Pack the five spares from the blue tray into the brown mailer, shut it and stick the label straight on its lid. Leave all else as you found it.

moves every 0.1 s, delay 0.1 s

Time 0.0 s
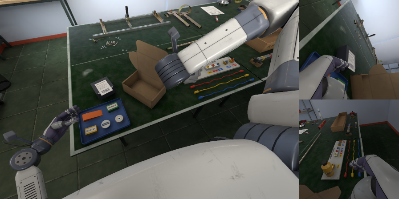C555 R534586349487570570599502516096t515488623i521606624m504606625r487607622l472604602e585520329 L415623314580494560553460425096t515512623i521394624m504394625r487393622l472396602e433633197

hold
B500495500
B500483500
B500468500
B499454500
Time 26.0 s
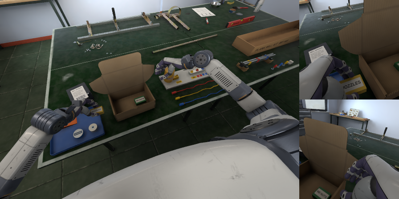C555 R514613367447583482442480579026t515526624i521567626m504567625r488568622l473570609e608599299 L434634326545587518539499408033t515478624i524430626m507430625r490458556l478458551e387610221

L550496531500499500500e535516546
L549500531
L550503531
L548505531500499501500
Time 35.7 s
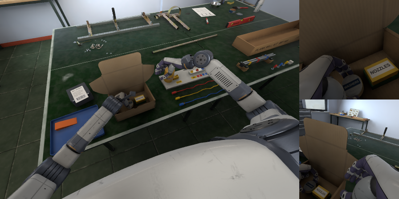C555 R514613367447583482442480579026t515526624i521567626m504567625r488568622l473570609e608599299 L467661351531594514542500409045t515485624i524424625m506424625r490457556l478458551e417620252

Lt500503500i500496500m500497500
Lt500505500i500495500m500495500
Lt500505500i500494500m500493500r500502504l500502504
Lt500502500m500495500l500501503
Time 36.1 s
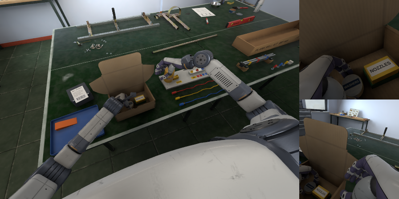C555 R514613367447583482442480579026t515526624i521567626m504567625r488568622l473570609e608599299 L467661352531594514542500409053t514488624i524420625m506421625r490457556l478458551e417620252

Li500498500r500502507l501502506
L500493499t501500500i500499500m500499500r500500504l500500503
L500480499r500500503l500500503
L497467496r500500502l500500502
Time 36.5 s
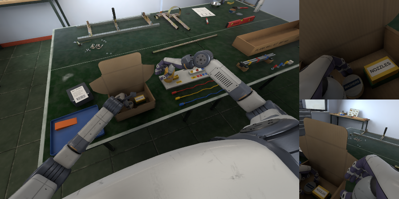C555 R514613367447583482442480579026t515526624i521567626m504567625r488568622l473570609e608599299 L467659351531594514542500409058t515490624i524417626m506417625r490459562l478460556e417620252

L491459491501500500500r500500502
L483458483r500500502e476492493
L475462476501500500500r500500502l501500501e470491486
L467470471501500499500e466492476
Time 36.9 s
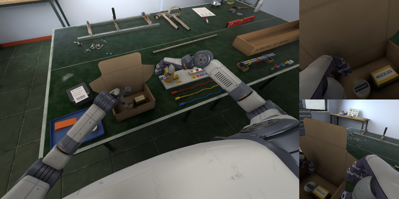C555 R514613367447583482442480579026t515526624i521567626m504567625r488568622l473570609e608599299 L462643347531594515542501409058t515490624i524417626m506417625r490459565l478460558e411618251

L462480467r500501501e464493466
L459492465501501499500l500501501e463492459
L458503465501501498500e465490453
L458512466e468488450
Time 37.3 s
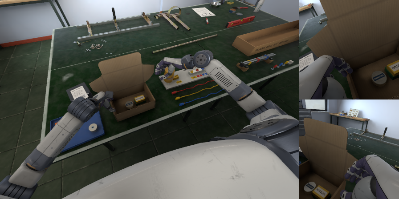C555 R514613367447583482442480579026t515526624i521567626m504567625r488568622l473570609e608599299 L447636333532593517542502409058t515490624i524417626m506417625r490460566l479461559e398615238

L459518467500500498500e472485450
L460521467499500498500e475481450
L460522468500500497500e477478452
L464521471e481478459
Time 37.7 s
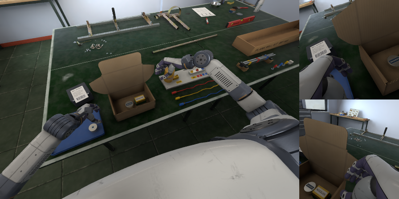C555 R514613367447583482442480579026t515526624i521567626m504567625r488568622l473570609e608599299 L431644320535592517542501409058t515490624i524417626m506417625r490460566l479461560e386609218

L470518476500500498500e486480468
L481512485e492486481
L491506493
hold
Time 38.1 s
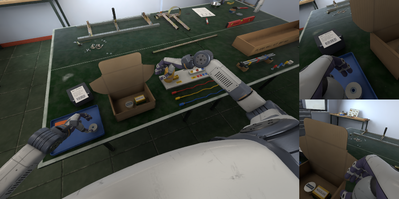C555 R514613367447583482442480579026t515526624i521567626m504567625r488568622l473570609e608599299 L420650311537591517542500409058t515490624i524417626m506417625r490460566l479461560e380601204

hold
hold
L501510501
L501519502499500500500
L501525501
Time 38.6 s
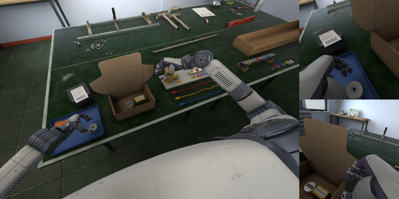C555 R514613367447583482442480579026t515526624i521567626m504567625r488568622l473570609e608599299 L420651311537591517542500409058t515490624i524417626m506417625r490460566l479461560e380601204

L500523501t500494500i500506500m500506500
L500516500t500488500i500512500m500512500
L500508500t500488500i500512500m500512500
L500503500t500493500i500503500m500503500
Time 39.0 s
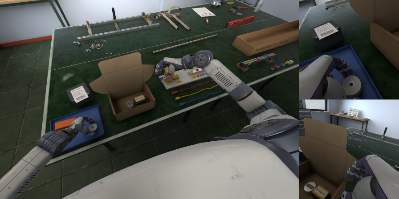C555 R514613367447583482442480579026t515526624i521567626m504567625r488568622l473570609e608599299 L421660311537591516542499409048t515485625i524422626m506422625r490460566l479461560e383605204

Lt500497499i499501499m500501499l500500499
Lt500492498i499503499m500502498r500500497l501500498
Lt500489498i499506499m500506498l501500497
Lm500505499r500500497
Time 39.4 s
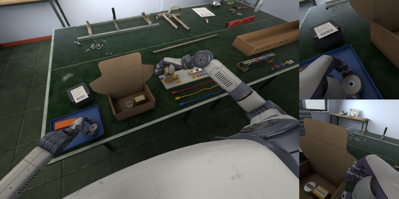C555 R514613367447583482442480579026t515526624i521567626m504567625r488568622l473570609e608599299 L421660312537592516542500409041t516481624i524425625m506425625r490460565l479461559e383605204

L501494500t500488498i499507499m500507499r500500497l501500497
L502482501i499507499r500500497
L505472506r500500497l500500498
L511470512t501488498r500500497l500500498
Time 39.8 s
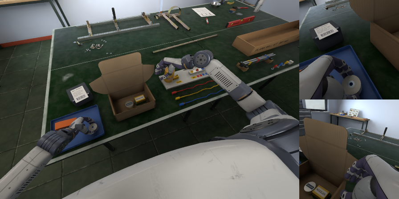C555 R514613367447583482442480579026t515526624i521567626m504567625r488568622l473570609e608599299 L421658311537592516542499409039t515481624i524426625m506426625r491460561l479461555e382604204

L519469519
L525466524r500499497l500499498
L529464528e509510540
L531465530e512509545
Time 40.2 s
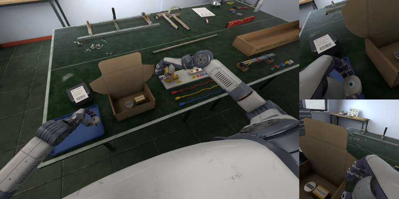C555 R514613367447583482442480579026t515526624i521567626m504567625r488568622l473570609e608599299 L428645318537591516542499409039t515481624i524426625m506426625r491460558l479461553e384606213

L534470531r499499499l500499499e518510548
L538477533e524512549
L541487534e529512549
L543497534r500498499l500499499e532511545
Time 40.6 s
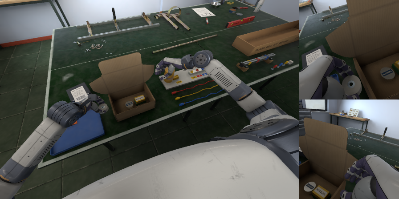C555 R514613367447583482442480579026t515526624i521567626m504567625r488568622l473570609e608599299 L441633331537592516542499409039t515481624i524426625m506426625r490459557l478459552e390611232

L543505534e534509540
L543510533e536508536
L539511529e534506530
L532510524e528504523
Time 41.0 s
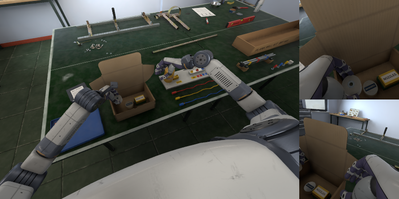C555 R514613367447583482442480579026t515526624i521567626m504567625r488568622l473570609e608599299 L458634345537592516542499409039t515481624i524426625m506426625r490457556l478458551e404614249

L520507516e518502514
L509504507e508501506
hold
Lt500492499i500505499m500504499
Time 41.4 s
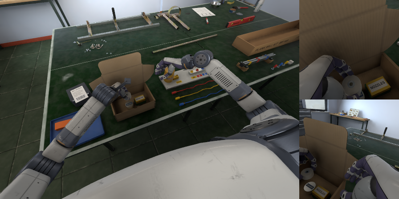C555 R514613367447583482442480579026t515526624i521567626m504567625r488568622l473570609e608599299 L467637352537592516542499409039t515481624i524426625m506426625r490457556l478458551e412615256

hold
L500502500
L500511500t501491499i500504500
L500523500
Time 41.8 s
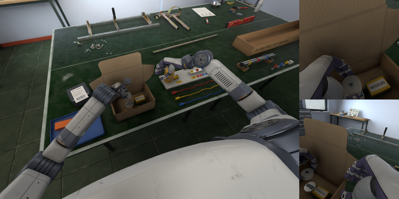C555 R514613367447583482442480579026t515526624i521567626m504567625r488568622l473570609e608599299 L467637352537592516542500409040t515481624i524427625m506426625r490457556l478458551e412615256

L500533499
L499537499
L499532499
L500523500t500493499i499503499m500503499
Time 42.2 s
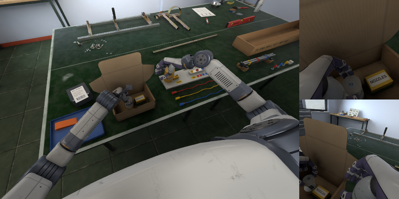C555 R514613367447583482442480579026t515526624i521567626m504567625r488568622l473570609e608599299 L467649352537592516542499409040t515481624i524426626m506426625r490457556l478458551e414618252

L500513500t500498500i500501500m500501500
L500507500t500501500i500499500m500499500
Lt500503500i500497500m500497500
Lt500505500i500495500m500495500
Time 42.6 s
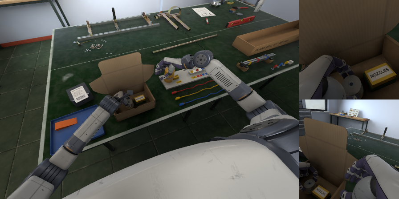C555 R514613367447583482442480579026t515526624i521567626m504567625r488568622l473570609e608599299 L467655352537591516542500409041t515482625i524426626m506426625r490457556l478458551e415620251

Lt500505500i500494500m500495500r500500503l500502504
Lt500502500i500496500r500501504l500501503
L500500500r500502507l501502506
L499493499t500502500i499497500m500497500r500501504e495496502
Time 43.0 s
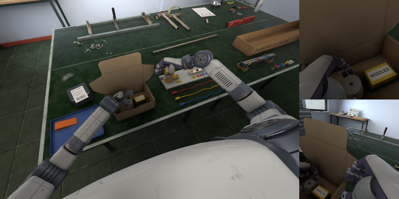C555 R514613367447583482442480579026t515526624i521567626m504567625r488568622l473570609e608599299 L467656352537592516542499409052t515487624i524420626m506420625r490458558l478460553e415620251

L498480498r500499503l500500503
L493470495501500501500r500500502l500500502
L486469488l500500502
L475470482501500502500
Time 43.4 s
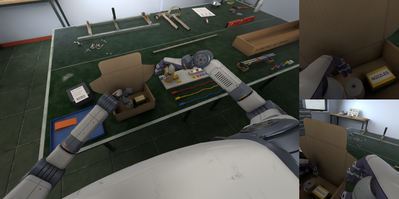C555 R514613367447583482442480579026t515526624i521567626m504567625r488568622l473570609e608599299 L466649351536592517542500409056t515488624i523417626m506418625r490458563l478460558e412618251

L466471478r500501502
L458477476500500502500e464487477
L452483477500499501500e462485473
L449492478500499501500e464484469
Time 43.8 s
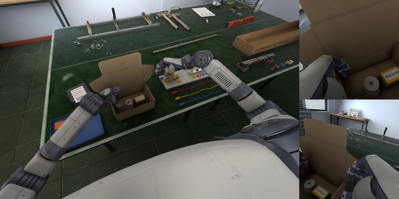C555 R514613367447583482442480579026t515526624i521567626m504567625r488568622l473570609e608599299 L453638342534592518542502409056t515489624i523417626m506418625r490460565l478461559e401615244

L449499479
L448504481499499501500
L447508482
L447510483
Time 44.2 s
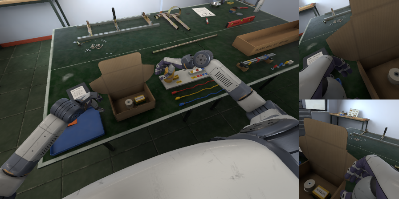C555 R514613367447583482442480579026t515526624i521567626m504567625r488568622l473570609e608599299 L433636334532593518543503410056t515489624i523417626m506418625r490460566l478461559e388609230

L447512483499500501500
L447512483499499501500
L447513483e482476473
L447513484499499500500e483475475
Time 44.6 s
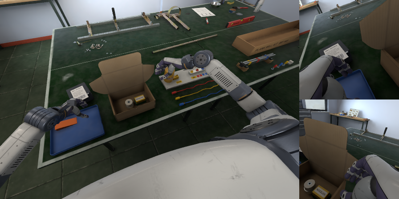C555 R514613367447583482442480579026t515526624i521567626m504567625r488568622l473570609e608599299 L412641326531593517544502410056t515489624i523417626m506418625r490460566l478461559e379601217

L447513484
L447513484499499500500
L447514484499499501500
L453513486
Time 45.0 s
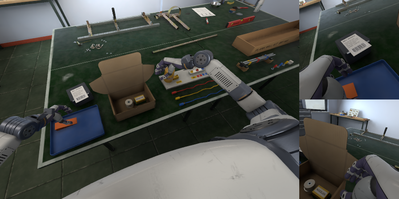C555 R514613367447583482442480579026t515526624i521567626m504567625r488568622l473570609e608599299 L390646320531593517545501411056t515489624i523417626m506418625r490460566l478461559e373591208

L461511488
L473507492
L487503496
hold
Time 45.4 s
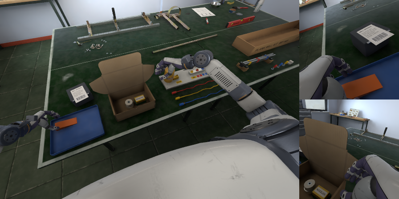C555 R514613367447583482442480579026t515526624i521567626m504567625r488568622l473570609e608599299 L373651314531594516545501411056t515489624i523417626m506418625r490460566l478461559e371586204

hold
hold
hold
L502509501499500500500
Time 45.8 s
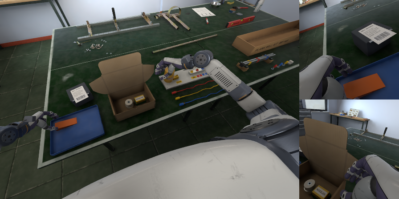C555 R514613367447583482442480579026t515526624i521567626m504567625r488568622l473570609e608599299 L373651314530594516545501411056t515489624i523417626m506418625r490460566l478461559e371586204

L503519502
L502525502
L500523501499500500500t500494500i500505500m500506500
L500516500t500488500i500511500m500512500
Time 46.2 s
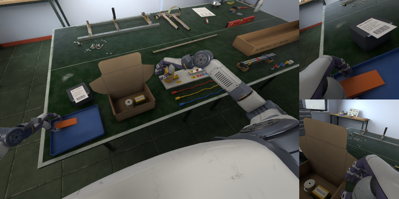C555 R514613367447583482442480579026t515526624i521567626m504567625r488568622l473570609e608599299 L374658315531594515545500411056t515489624i523417626m506418625r490460566l478461559e373590206

L500508499t500488500i500511500m500512500
Lt500497500i500505500m500504500
Lt500497499i500500499m500501499
Lt501491498i500502499m500503498r500500497l501500498
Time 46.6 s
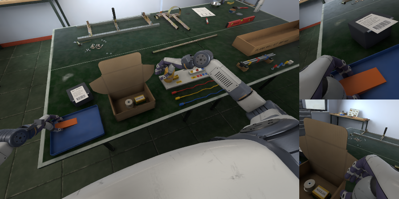C555 R514613367447583482442480579026t515526624i521567626m504567625r488568622l473570609e608599299 L374661315531594515545499411042t515482625i524425626m506426626r490460566l478461559e373592207

Lt501487497i500504499m500504498
Lt500489498m500505499l501500497
R495495499502501501500 L501494501t500488498i499507499m500507499r500500497
R487485499506503502500 L504482502l500500498
R478473498510505503500 L512474505r500500497l500500498
